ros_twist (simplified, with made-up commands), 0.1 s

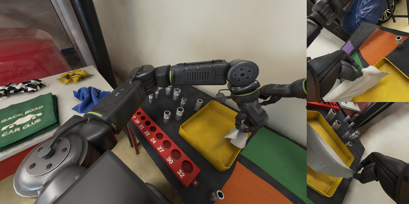R 653 -137 192, 25 -6 -97, 26 96 0, 0, tips 12 34 103, 14 46 105, 6 38 53, -9 36 47, -18 35 43. L 459 -84 191, 8 -2 -100, 26 96 0, 0, tips 11 -34 104, 14 -46 105, 6 -38 55, -8 -35 49, -18 -35 44. Base. Head 36 44. Camera 121 48 508, 58 43 -69, 59 -81 0

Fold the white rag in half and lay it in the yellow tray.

right_twist: {linear: {x: 0.008, y: 0.004, z: -0.036}, angular: {x: 0.00, y: 0.00, z: 0.00}}
right_gripper: {position: 0.000}
right_thumb: {thumb_x: 0.000, thumb_y: 0.000, thumb_z: 0.000}
right_index: {index_x: 0.000, index_y: 0.000, index_z: 0.000}
right_middle: {middle_x: 0.000, middle_y: 0.000, middle_z: 0.000}
right_ring: {ring_x: 0.000, ring_y: 0.000, ring_z: 0.000}
right_little: {little_x: 0.000, little_y: 0.000, little_z: 0.000}
left_twist: {linear: {x: 0.004, y: -0.003, z: -0.038}, angular: {x: 0.04, y: 0.16, z: 0.00}}
left_gripper: {position: 0.000}
left_thumb: {thumb_x: 0.000, thumb_y: 0.000, thumb_z: 0.000}
left_index: {index_x: 0.000, index_y: 0.000, index_z: 0.000}
left_middle: {middle_x: 0.000, middle_y: 0.000, middle_z: 0.000}
left_ring: {ring_x: 0.000, ring_y: 0.000, ring_z: 0.000}
left_little: {little_x: 0.000, little_y: 0.000, little_z: 0.000}
cmd_vel: {linear: {x: 0.000, y: 0.000}, angular: {z: 0.00}}
head: {pan: 0.00, tilt: 0.00}
